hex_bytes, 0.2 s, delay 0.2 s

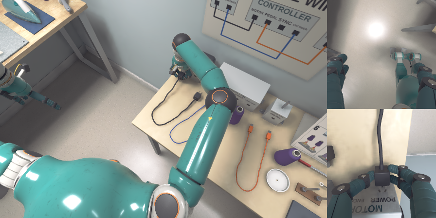R 48 752 544, 3 100 7, -82 -2 58, 22, tips 0 -19 145, 12 20 146, -12 20 146. L -494 560 302, 0 100 0, 97 0 -24, 126, tips 0 75 145, 12 -74 147, -12 -74 147. Base. Camera 807, -5 90 43, 100 6 0

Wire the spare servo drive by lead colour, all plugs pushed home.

7C27FB802800800800F1E800800800800800800800800800800800800800800800000800800800800800800800800800800800800
